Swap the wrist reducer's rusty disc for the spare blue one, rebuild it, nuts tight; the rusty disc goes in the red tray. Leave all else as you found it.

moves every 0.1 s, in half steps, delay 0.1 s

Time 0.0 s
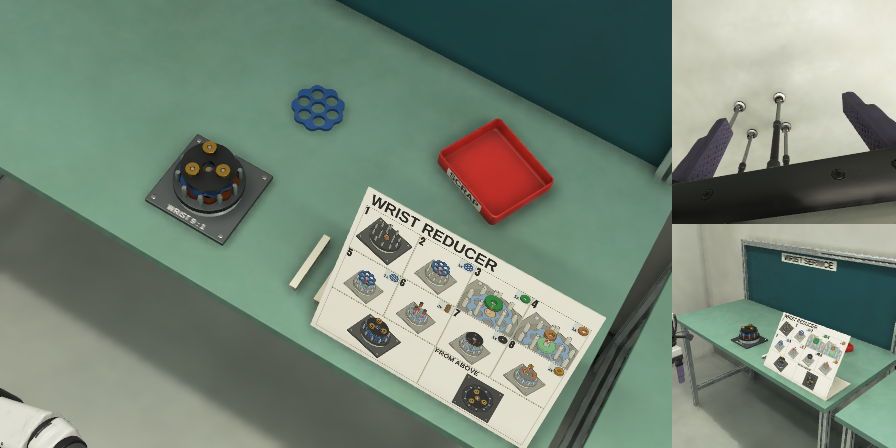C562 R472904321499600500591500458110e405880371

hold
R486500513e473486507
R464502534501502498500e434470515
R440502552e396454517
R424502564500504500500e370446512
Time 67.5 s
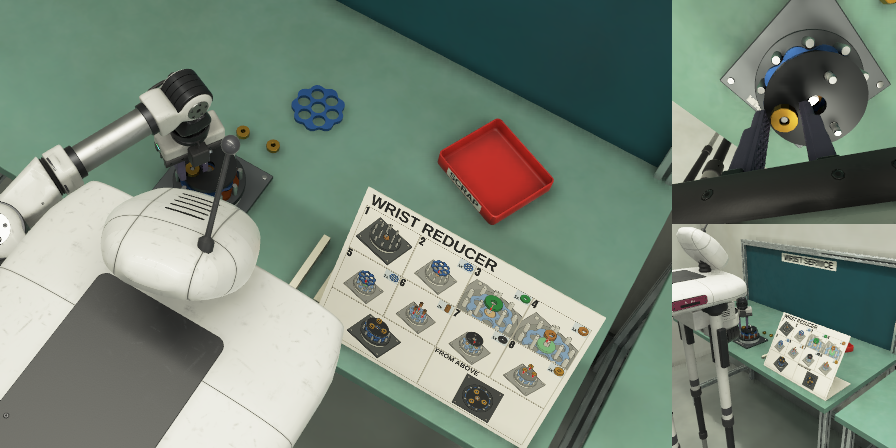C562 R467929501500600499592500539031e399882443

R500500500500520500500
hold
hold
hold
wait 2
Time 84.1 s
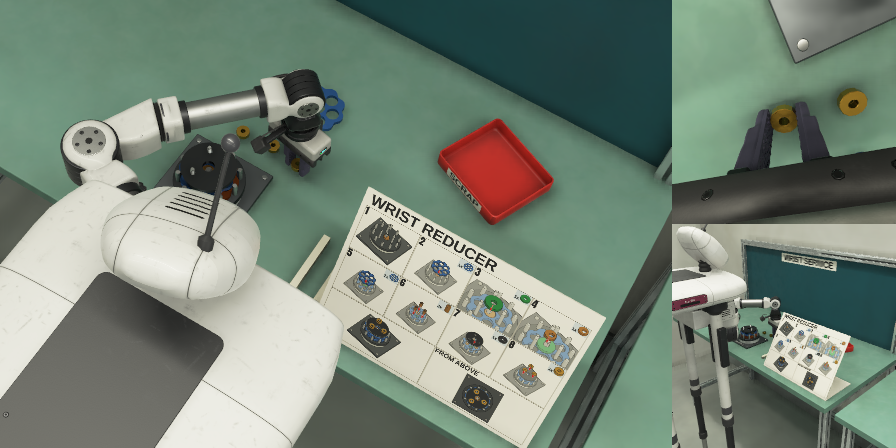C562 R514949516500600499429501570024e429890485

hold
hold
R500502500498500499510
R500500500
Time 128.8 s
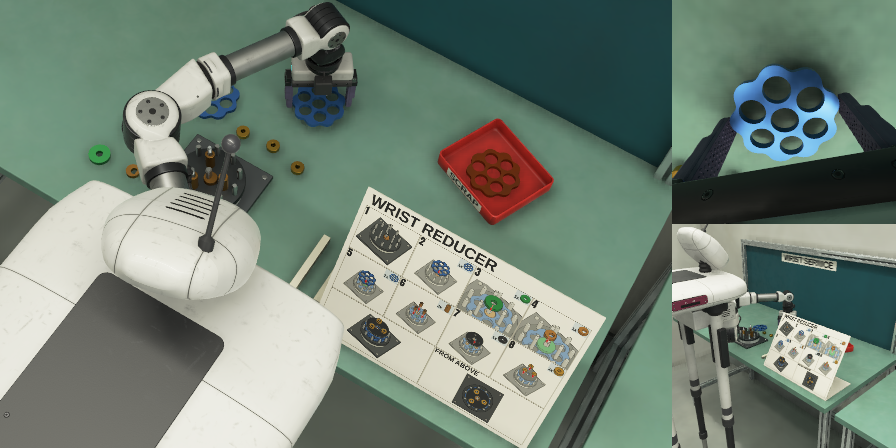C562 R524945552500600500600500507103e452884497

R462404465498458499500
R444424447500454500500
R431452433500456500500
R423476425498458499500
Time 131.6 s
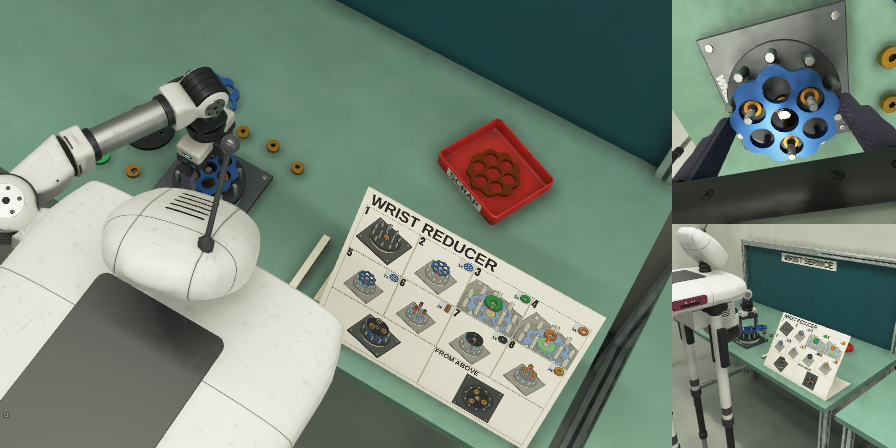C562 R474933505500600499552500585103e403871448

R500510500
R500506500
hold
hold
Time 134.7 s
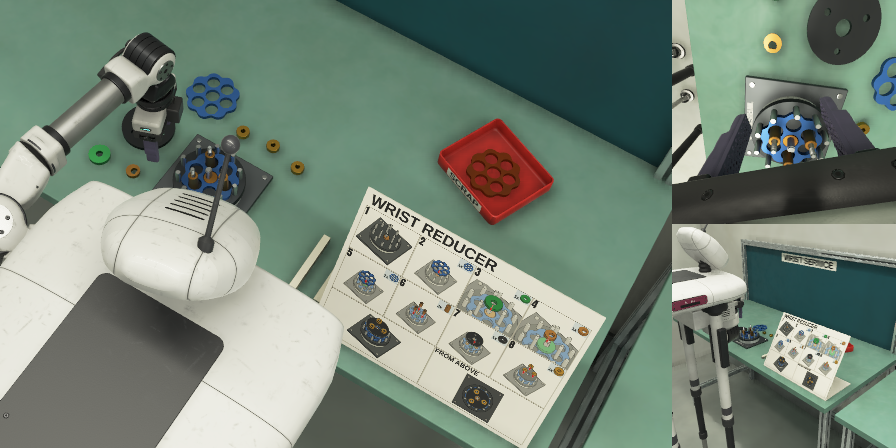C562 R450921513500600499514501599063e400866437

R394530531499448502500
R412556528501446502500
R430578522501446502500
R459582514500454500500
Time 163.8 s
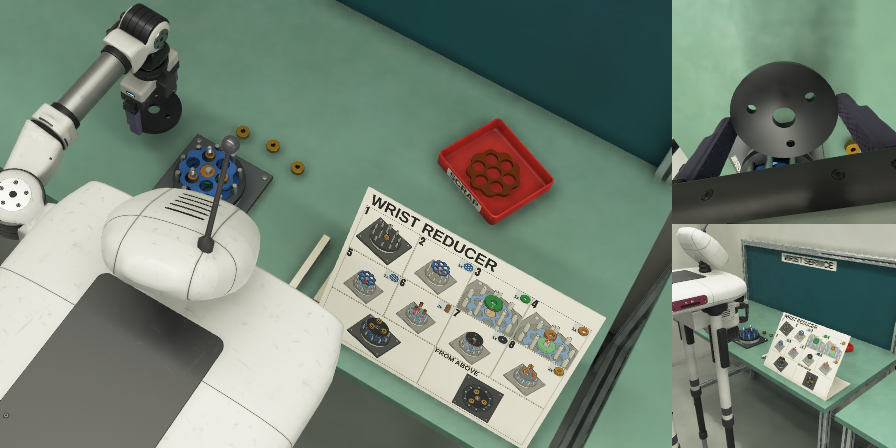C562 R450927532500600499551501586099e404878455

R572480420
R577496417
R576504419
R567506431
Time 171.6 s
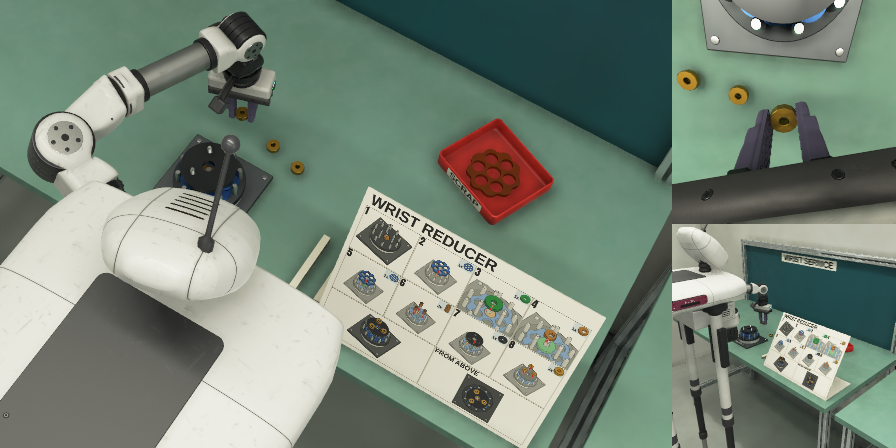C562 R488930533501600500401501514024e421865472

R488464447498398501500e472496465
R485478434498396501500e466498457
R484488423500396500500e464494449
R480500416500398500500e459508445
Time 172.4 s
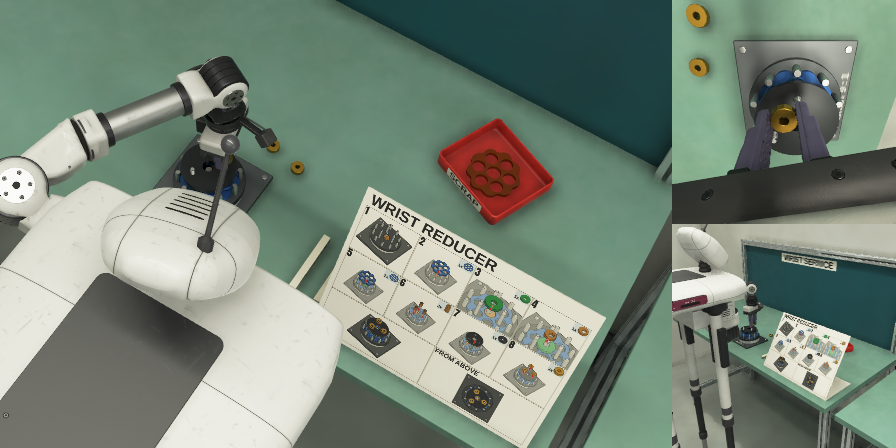C562 R481924503500600500473500404024e407864452

R498502491
hold
hold
R500502500
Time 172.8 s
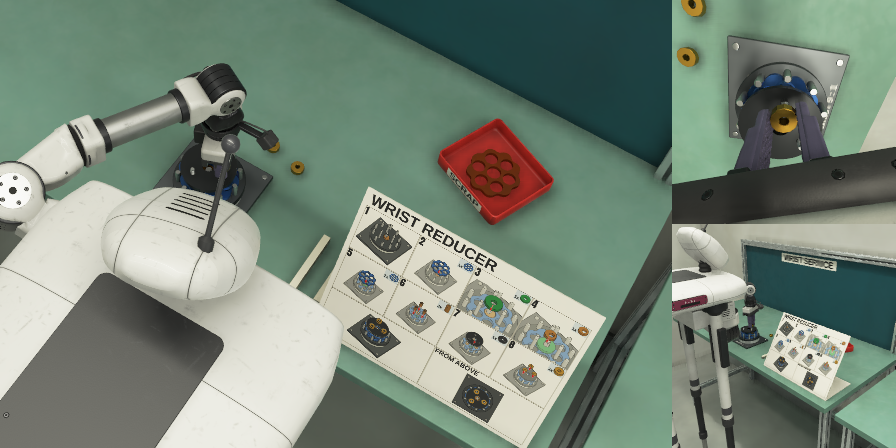C562 R481924501500600499483499402024e407862449

R498506499
R500510500
R500510500
R500512500
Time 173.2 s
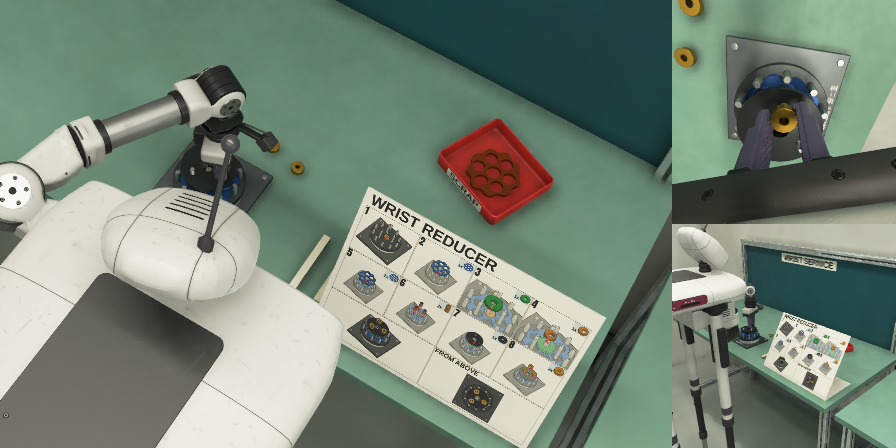C562 R481926501501600499483499402024e406862449

R500512500
R500512500
R500510500
R500506500
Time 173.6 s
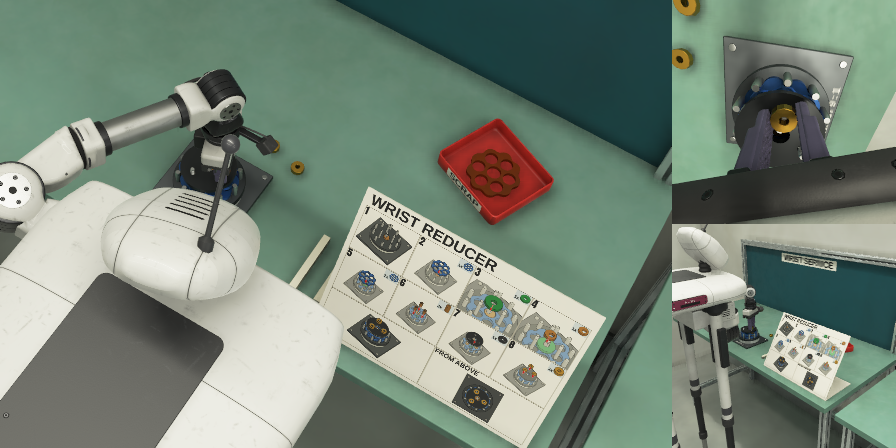C562 R481928501501600499483499402024e406863449

hold
hold
R499502502500538500500
R499502502500576500500
R499502502500596500500
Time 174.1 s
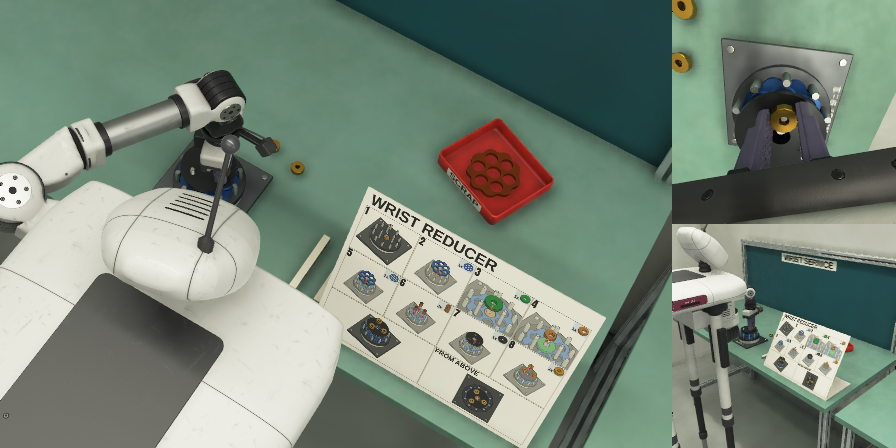C562 R481929501500600499472499404024e406865450

R499502502500606500500
R499502502500610500500e492546512
R499502502500612500500
R499502502500612500500
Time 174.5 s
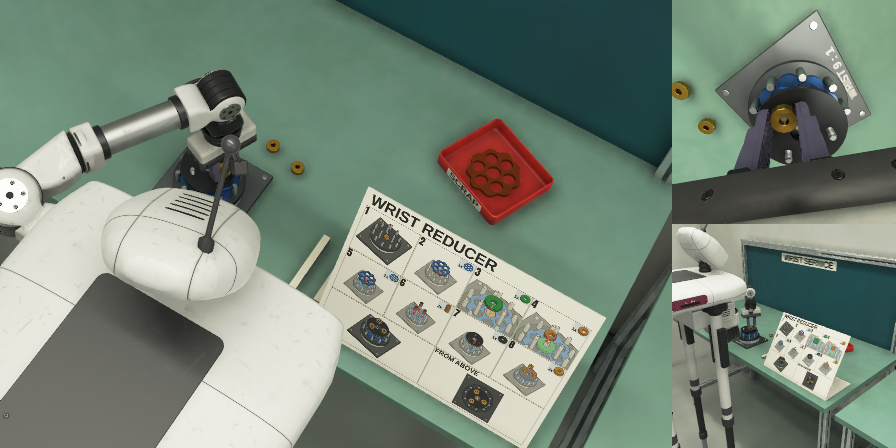C562 R481929501500600499414500450024e404873452

R499502502500612500500
R499502502500612500500
R499502502501612498500
R500502500501612498500
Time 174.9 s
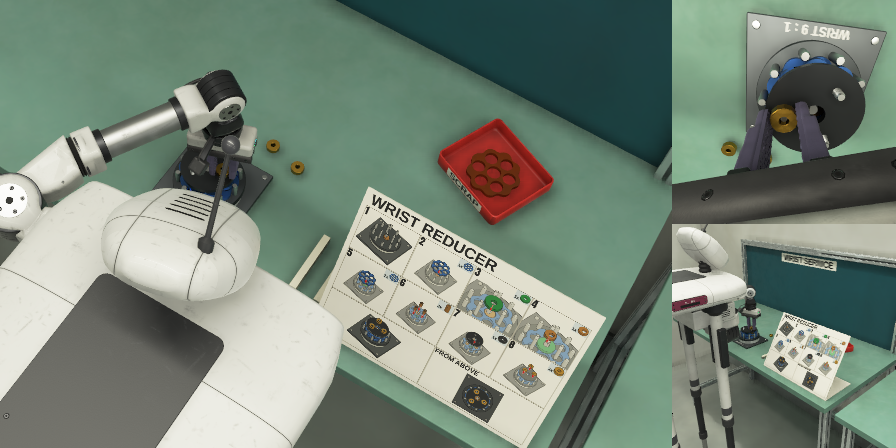C562 R481929501500600499405500530024e404880454

R500502500502612501500e500502500
R500502500500612500500
R500502500500612500500e499508502
R500502500500612500500e497490495
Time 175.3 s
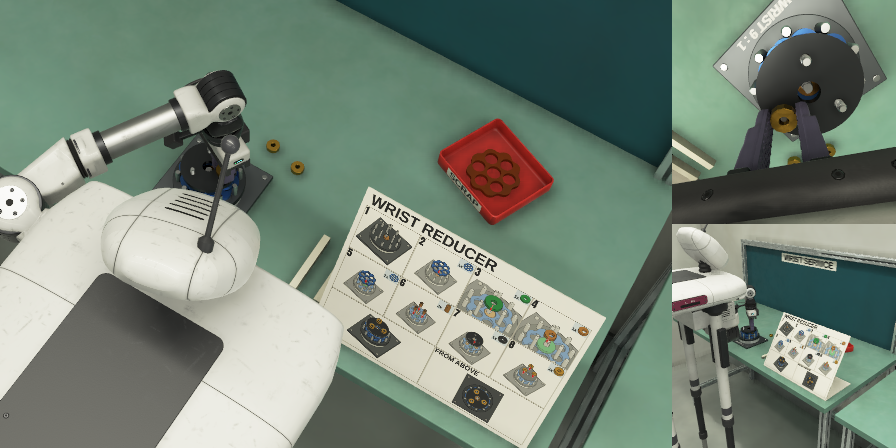C562 R481929501500600499458501591024e404883455

R500502500501610498500
R500502500500610500500e499510502
R500502500500610500500e499496498
R500502500500610500500
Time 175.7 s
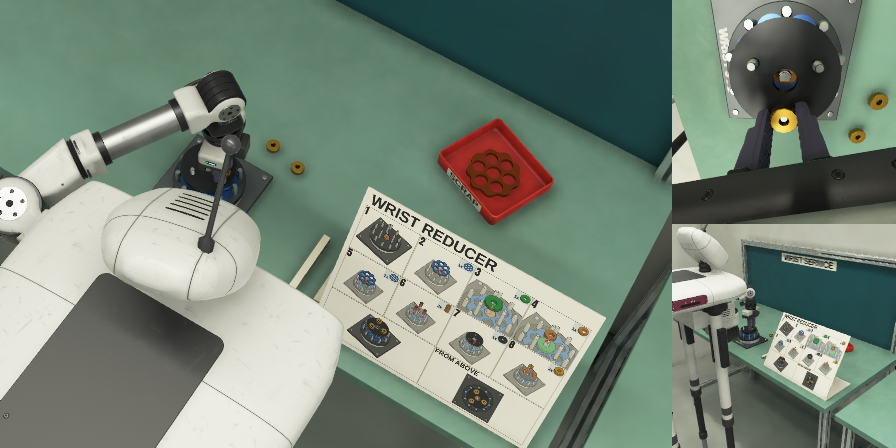C562 R481929501500600499539501592024e404884455

R500502500500612500500e499508502
R500502500500612500500e499488496
R500502500500610500500
R498502499500610500500e498510499
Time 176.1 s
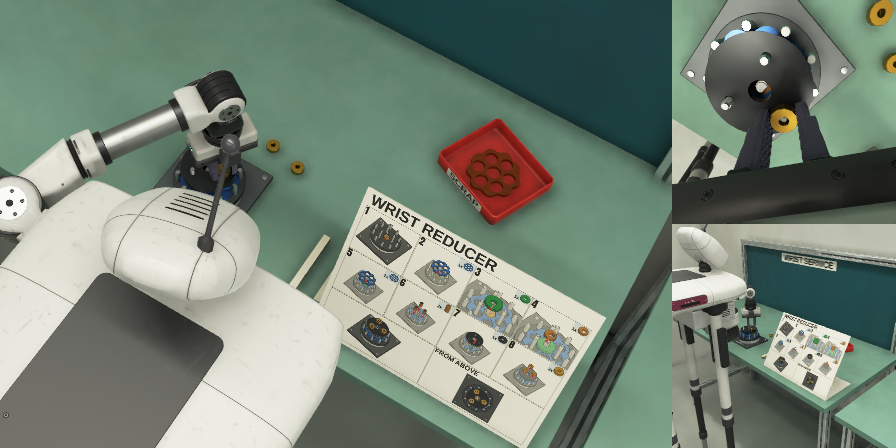C562 R481929501500600499594500533024e404882455

R498502499500610500500e499492496
R500502500500602500500
R500502500500586500510
R500502500500552500507
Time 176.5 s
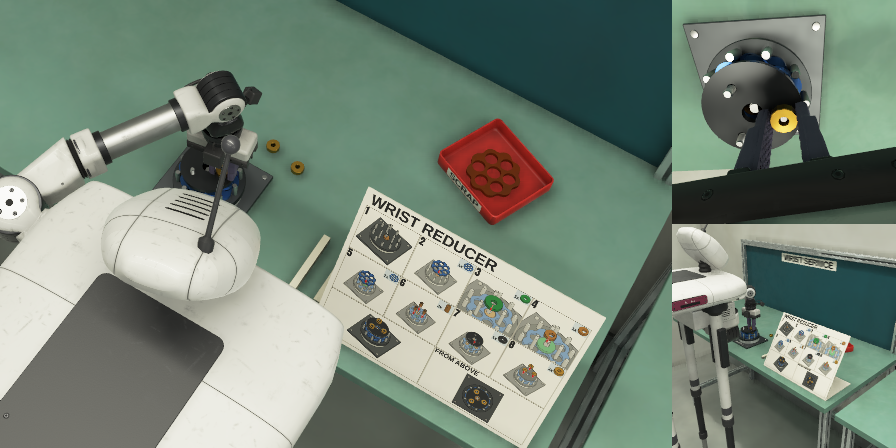C562 R481929501500600499589500455024e404883455

hold
hold
R498502499500500500500
hold
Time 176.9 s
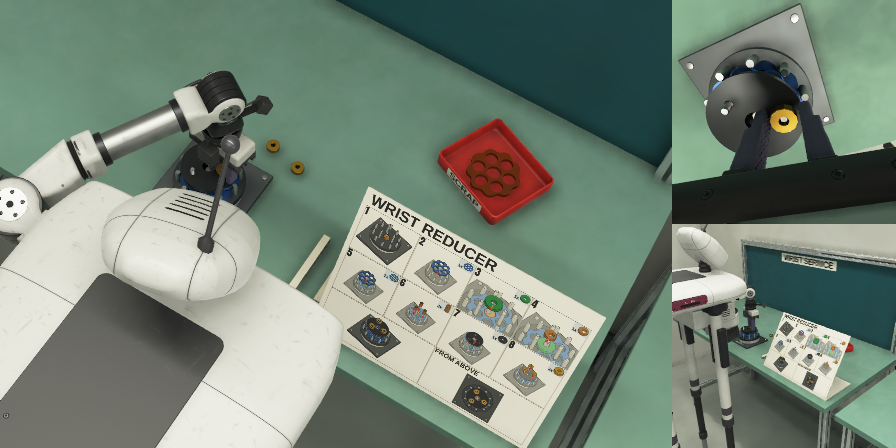C562 R481929501500600499576500436031e404885455

R500500500500494500500
R502500501500460500500
R500500500500422500500e500470492
R500500500500398500500
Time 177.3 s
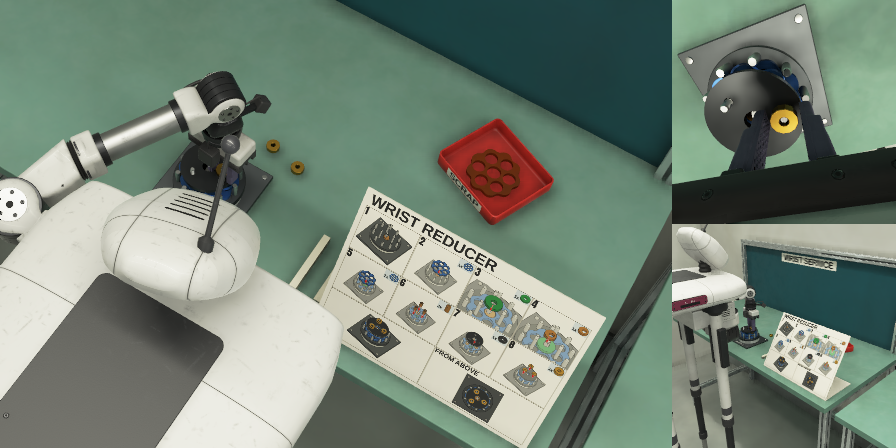C562 R481929501500600499584500445031e404884455

R500498500500388500500
R499498502500384500500
R500500500501382498500
R500500500500382500500
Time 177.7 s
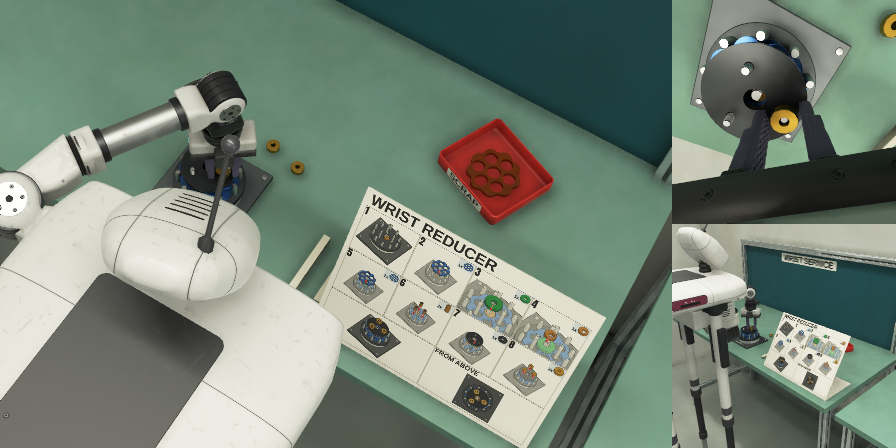C562 R481929501500600499597500523031e404876453

R500500500500382500500
R502500501500382500500e509452488
R500500500500382500500e507462489
R500498500500382500500e501490496
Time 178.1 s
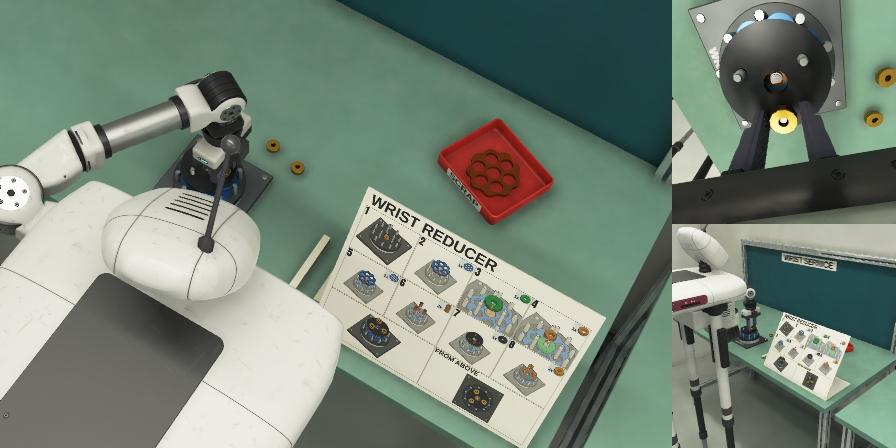C562 R481929501500600499543501590031e406867451

R500500500501382498500
R500500500501382498500e499502498
R500498500500382500500e500500500
R500500500500382500500e501508504
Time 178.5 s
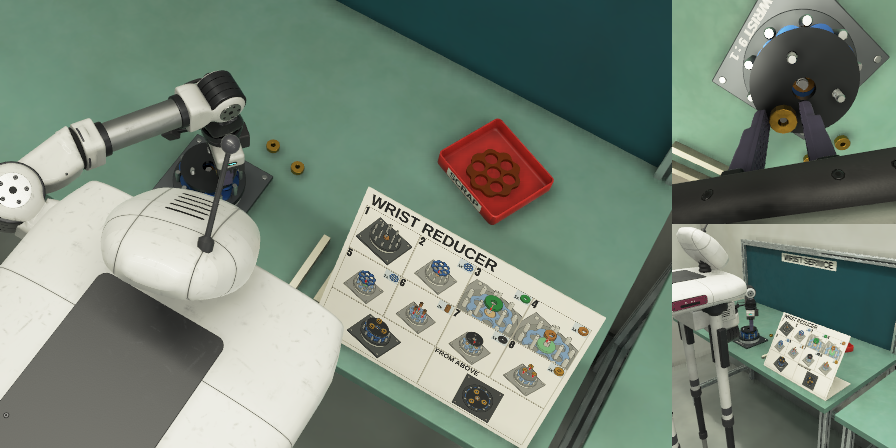C562 R481929501500600499457501590031e406865450

R500500500500382500500e501496498
R500500500500382500500e499506502
R500500500500380500500e502498501
R500500500500382500500e500500500
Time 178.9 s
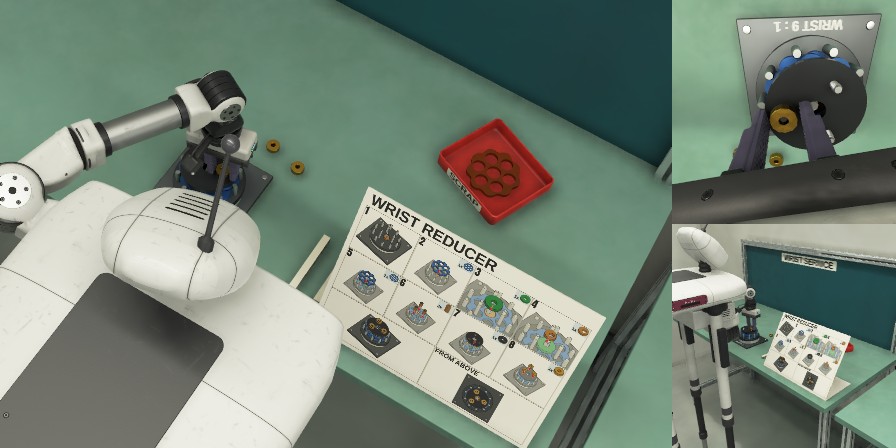C562 R481929501500600499403500524031e406865450

R500498500500384500500e502496501
R500500500500392500500e499504502
R500500500500406500469e501508504
R500500500500444500500
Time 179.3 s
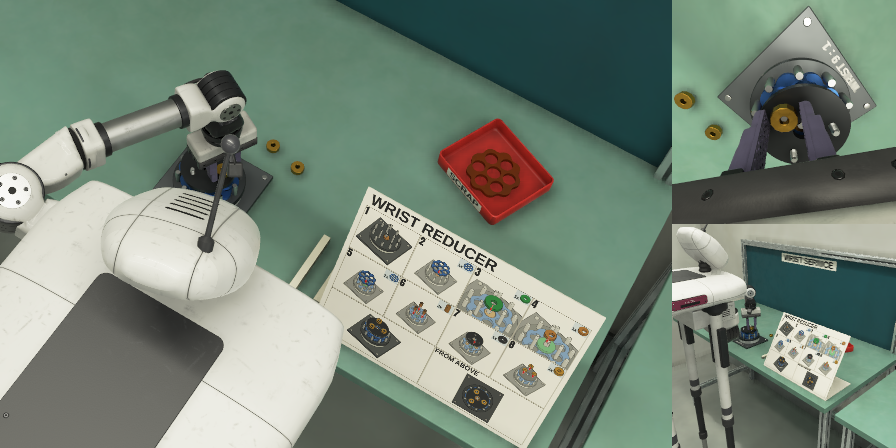C562 R481929501500600499419500442031e406865450

R500500500500480500500
hold
hold
hold
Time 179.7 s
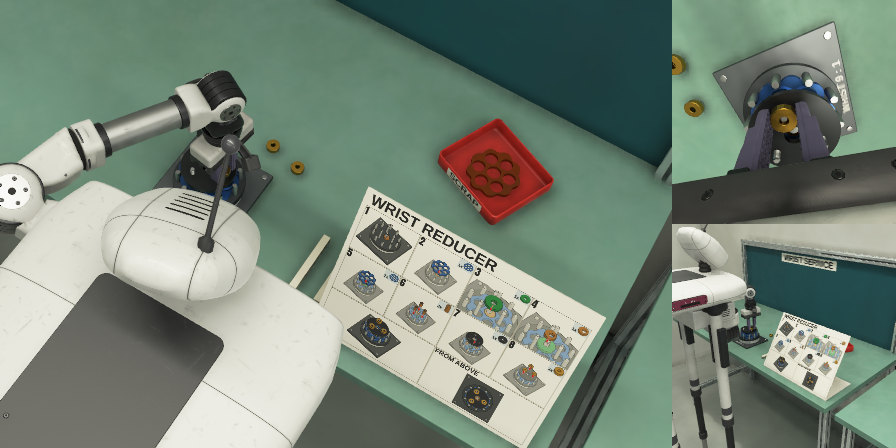C562 R481929501500600499436500423024e406865450

R500500500500540500500
R500500500500582500500
R500500500500604500500
R500500500500612500500e492546512
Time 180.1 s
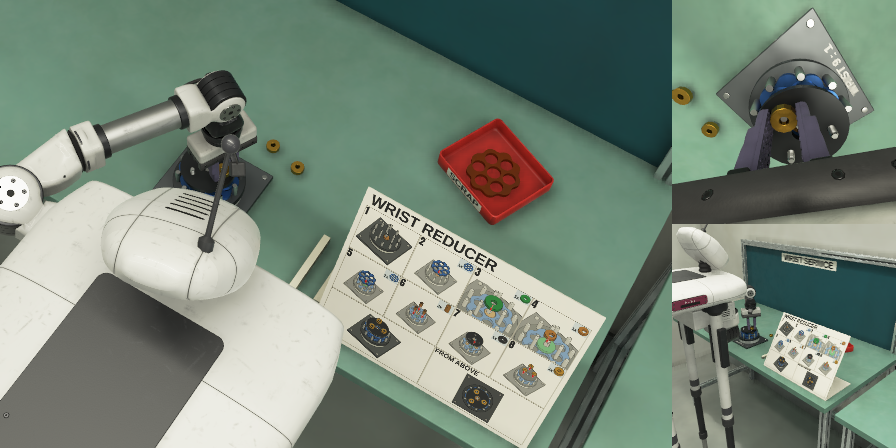C562 R481929501500600499411500454024e405868451

R500500500500616500500
R500500500500618500500
R500500500500618500500
R500500500500618500500
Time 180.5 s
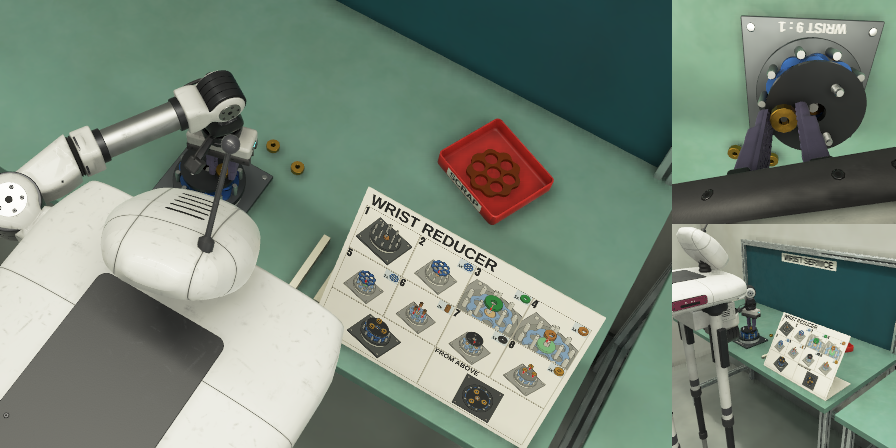C562 R481929501500600499408500539024e404877453

R500500500500618500500
R500500500500618500500e499506502
R500500500500618500500e497498497
R500500500500618500500
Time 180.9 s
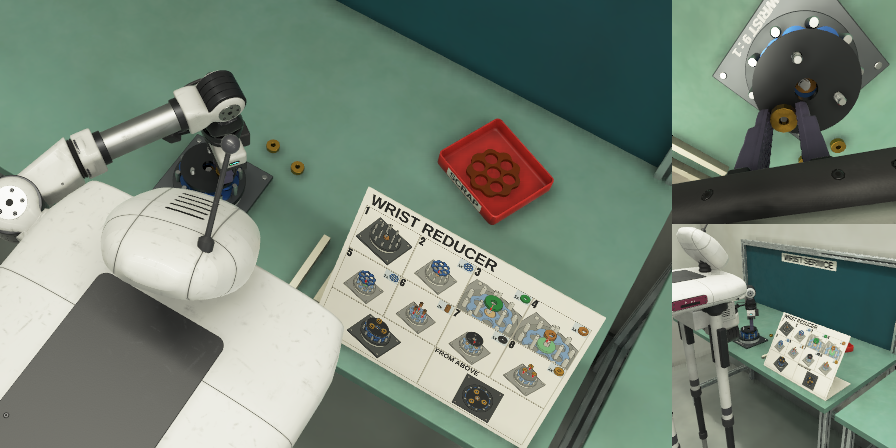C562 R481929501500600499472501596024e404883455

R500500500500620500500e499496498
R500500500501620498500
R499500502500618500500e498510501
R499500502500618500500e499492498
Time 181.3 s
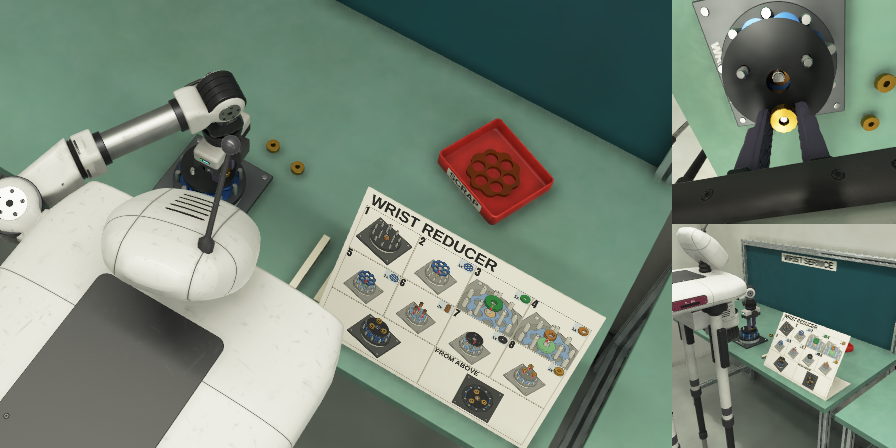C562 R481929501500600499557501582024e404883455

R499500502501618498500
R499500502500618500500e499508502
R499500502500618500500e501490498
R500500500501616498500
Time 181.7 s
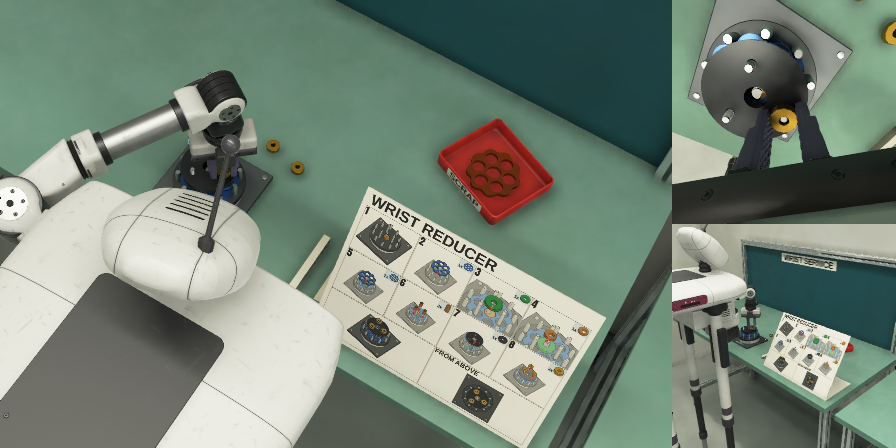C562 R481929501500600499600500507024e404884455

R499500502501608498500
R499500502500594500510
R499500502500556500507
R499500502501520498500
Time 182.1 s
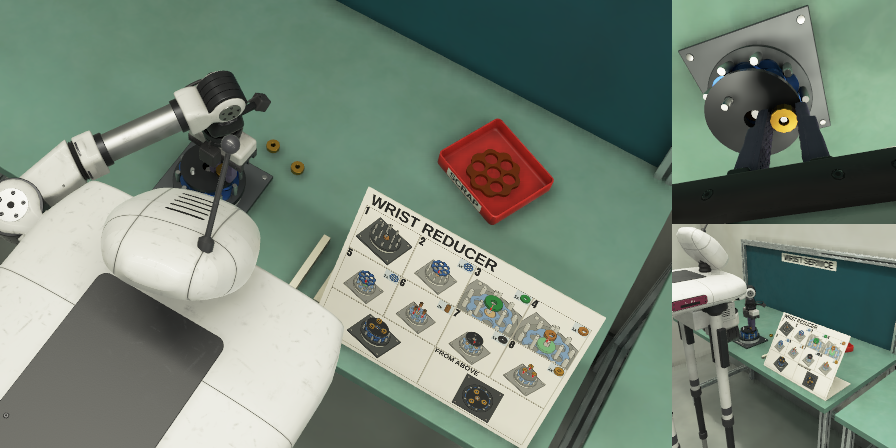C562 R481929501500600499579500438026e404887456

hold
R501500498500492500500
R501500498500460500500e501482496
R500500500500424500500
